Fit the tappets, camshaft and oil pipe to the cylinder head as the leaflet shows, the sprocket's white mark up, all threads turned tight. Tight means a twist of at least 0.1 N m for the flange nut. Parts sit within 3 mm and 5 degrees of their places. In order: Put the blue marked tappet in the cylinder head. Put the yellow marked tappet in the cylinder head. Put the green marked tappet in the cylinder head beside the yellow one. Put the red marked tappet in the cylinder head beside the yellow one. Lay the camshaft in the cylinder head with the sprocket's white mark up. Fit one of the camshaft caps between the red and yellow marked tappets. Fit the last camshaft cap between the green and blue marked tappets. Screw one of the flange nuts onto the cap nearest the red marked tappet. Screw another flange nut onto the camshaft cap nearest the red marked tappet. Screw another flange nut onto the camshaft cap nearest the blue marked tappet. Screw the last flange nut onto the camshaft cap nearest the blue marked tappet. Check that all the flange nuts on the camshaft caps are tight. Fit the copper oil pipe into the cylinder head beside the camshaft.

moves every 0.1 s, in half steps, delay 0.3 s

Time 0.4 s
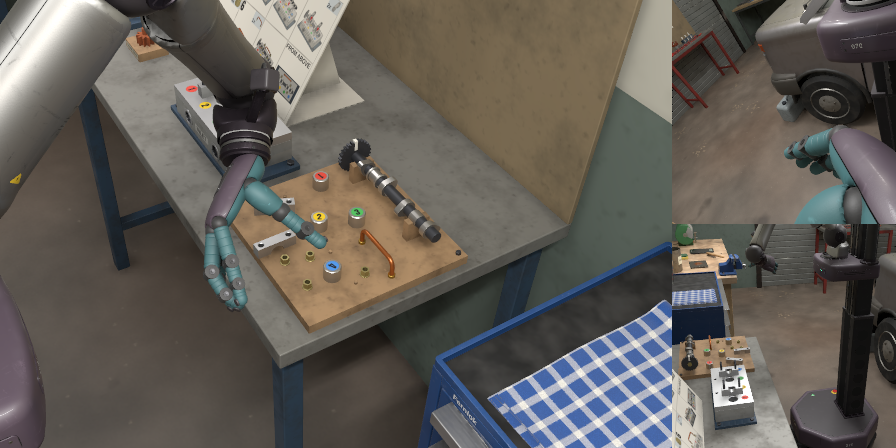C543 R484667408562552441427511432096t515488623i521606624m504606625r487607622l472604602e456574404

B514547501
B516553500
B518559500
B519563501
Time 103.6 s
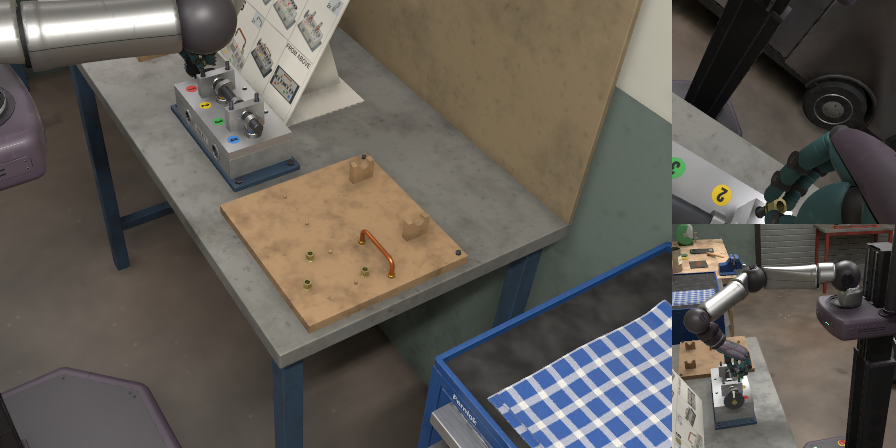C543 R437710584499600500413499451004t515537624i524555625m506558626r490542556l478542551e451650514

hold
hold
R502498495
hold
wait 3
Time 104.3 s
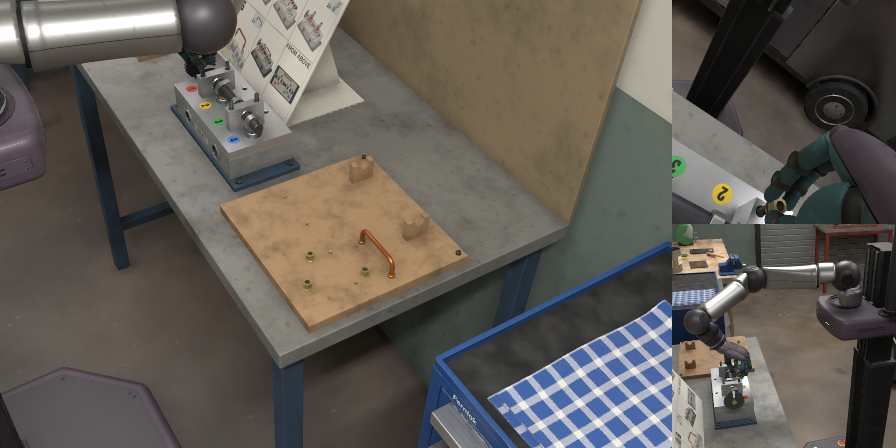C543 R437711584500600500413500451004t515537624i524555625m506558626r490542556l478542551e451650514

R498502496
R497508495
R497512495
R498516496
R496516497t500509498i498494498m500494497r500501500
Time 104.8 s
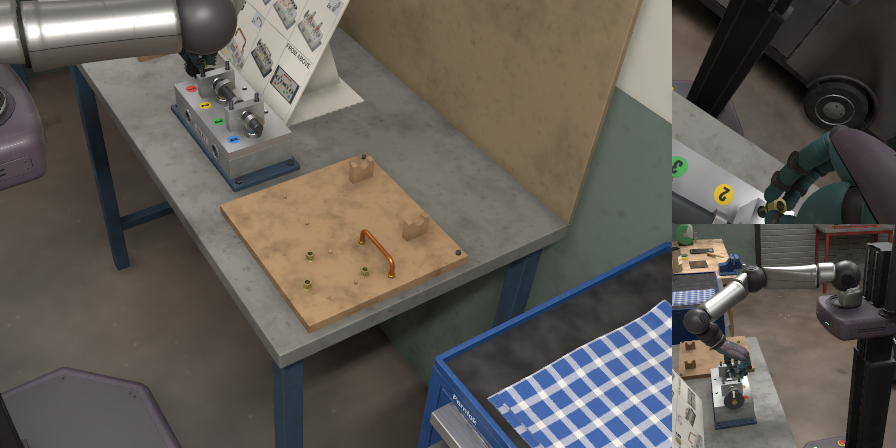C543 R437711583500600500413500451004t515537624i524555625m506558626r490542556l478542551e451650514

R496516497
R496512497e499466507
hold
hold
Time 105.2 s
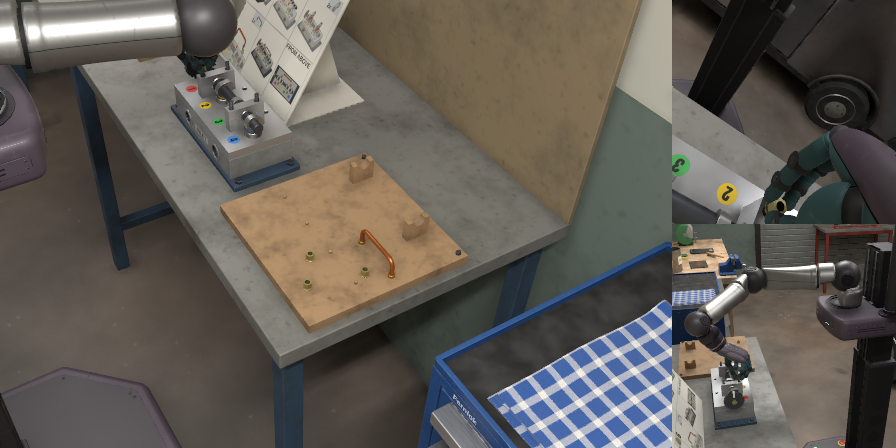C543 R437713583500600500413500451005t514536625i524554625m506557626r490543556l478542551e451651513

hold
hold
hold
R497500499501544497500t502513495
